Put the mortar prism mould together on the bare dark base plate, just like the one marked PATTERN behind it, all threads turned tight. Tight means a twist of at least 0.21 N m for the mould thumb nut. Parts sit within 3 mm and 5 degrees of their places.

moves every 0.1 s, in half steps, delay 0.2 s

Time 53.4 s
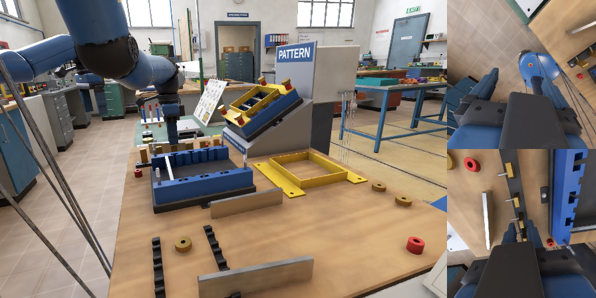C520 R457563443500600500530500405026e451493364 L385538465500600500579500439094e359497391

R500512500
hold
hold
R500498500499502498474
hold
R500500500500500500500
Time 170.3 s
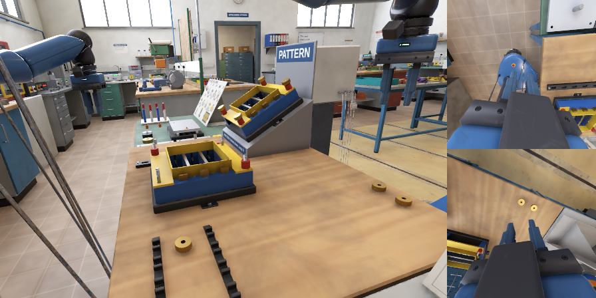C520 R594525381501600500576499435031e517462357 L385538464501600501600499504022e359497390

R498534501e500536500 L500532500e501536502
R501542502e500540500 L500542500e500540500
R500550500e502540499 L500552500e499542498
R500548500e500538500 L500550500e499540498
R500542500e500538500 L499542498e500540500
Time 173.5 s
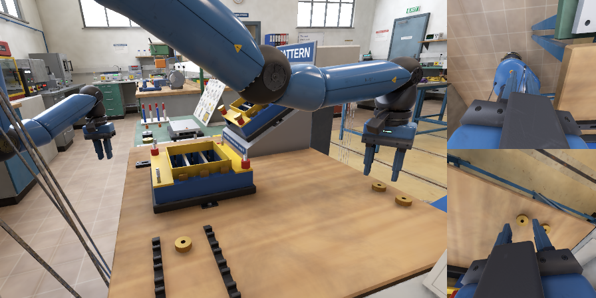C520 R593569381501600500576499435046e517506357 L385582465501600501600499504022e359540390

R502526499
R502532499
R502526499
R500516500
R500508500
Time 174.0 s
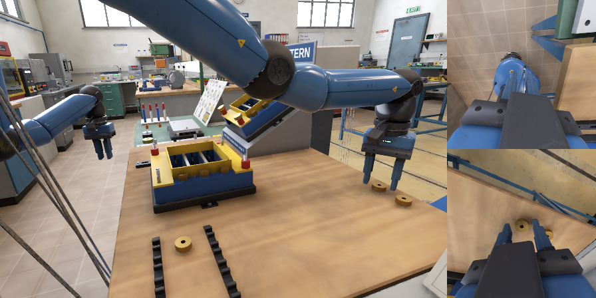C520 R594575381500600500576500435046e518504357 L385582465501600501600499504022e359540390

hold
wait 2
R498500501500500500460
R498500501500500500460
R499500498500500500460
hold
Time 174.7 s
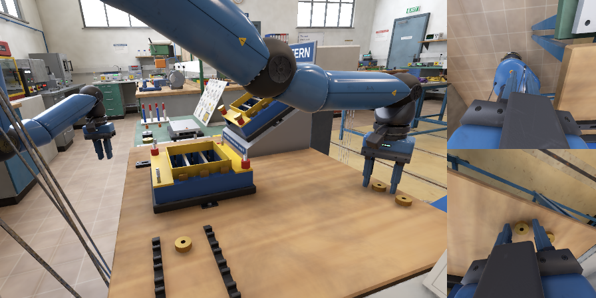C520 R594577381500600500576500435046e519503357 L385582465501600501600499504022e359540390

hold
R500500500500500500468
hold
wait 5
R500496500 L500496500
R500488500e500490500 L500488500e500490500
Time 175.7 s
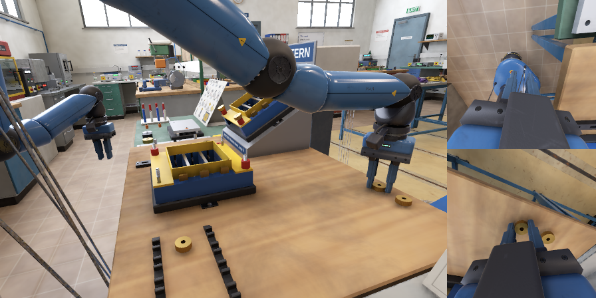C520 R594577381500600500576500435028e519503357 L385582465501600501600499504022e359540390

R500476500e500476500 L500476500e500476500
R500464500e500464500 L500466500e500464500
R500454500e497462500 L499456498e501460502
R500448500e497464500 L499450498e501460502
R500454500e497464500 L500456500e501462502
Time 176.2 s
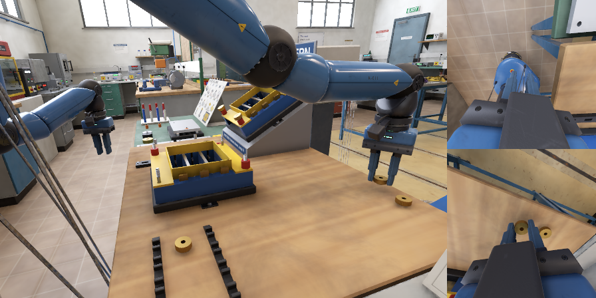C520 R594571381500600500576500435028e519499357 L385575465501600501600499504022e359536390

R500460500e500462500 L500462500e501462502
R500462500e500462500 L500462500e501462502
R500462500e500462500 L500462500e500462500
R499464498e500462500 L498464501e500462500
R499462498e498462501 L497464500e500460500
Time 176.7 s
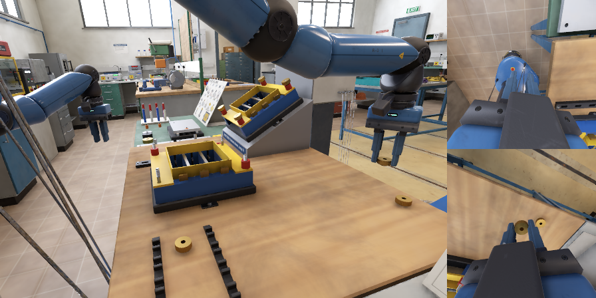C520 R594559381500600500576500435028e519488357 L385563465501600501600499504022e359525391

R498458501e498462501 L499460498e500460500
R498458501e498462501 L500460500e500460500
R500460500e500460500 L500460500e501460502
R500462500e500460500 L500462500e500460500
R500460500e500460500 L500462500e500460500
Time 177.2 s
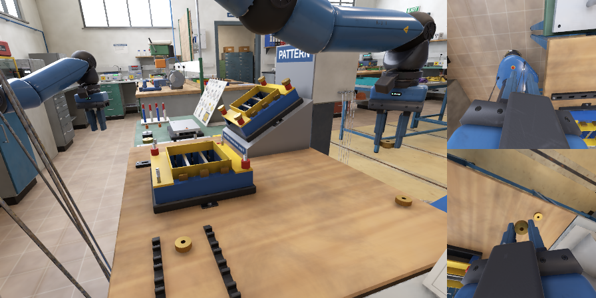C520 R594548381500600500576500435028e518478357 L385553465501600501600499504022e359514391

R500460500e500460500 L500460500e500460500
R500460500e500460500 L500460500e500460500
R499462498e500460500 L500464500e500460500
R499470498e503458500 L499472498e499460498
R500484500e503470500 L499484498e499472498
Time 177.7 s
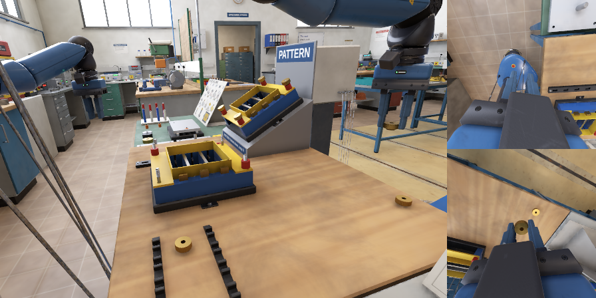C520 R594537381500600500576500435028e519466357 L385542465501600501600499504022e359503391

hold
hold
hold
hold
hold
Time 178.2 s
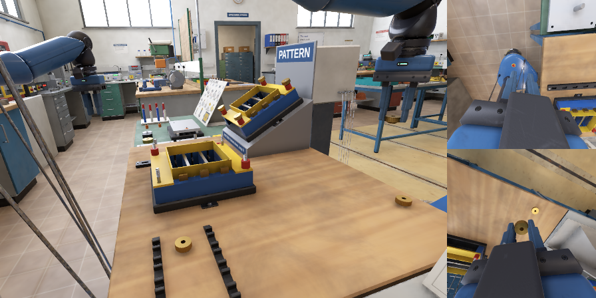C520 R594534381500600500576500435028e519460357 L385539464501600500600499504022e359497390

R485498503
R466500508
R439504515
R412506522
R391510528500502500500
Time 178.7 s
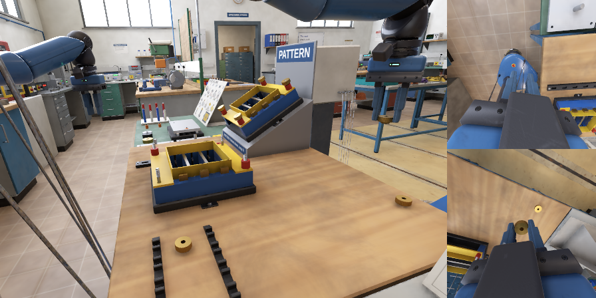C520 R589534382500600500576500435028e515465357 L385539464501600501600499504022e359497390

R383510529
R380510529
R379510532
R381510531
R381510531
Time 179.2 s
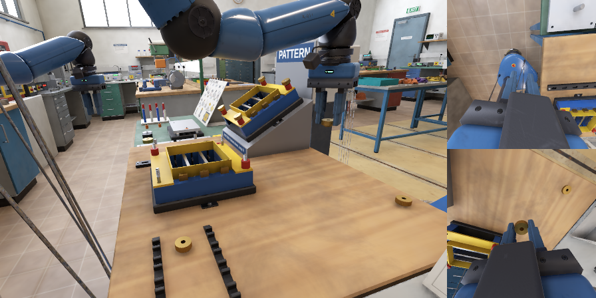C520 R558537389501600500575499434028e489486354 L385539464501600501600499504022e359497390

R379512532500502503500
R379512532
R381510531500502500500
R381510531
R381510531
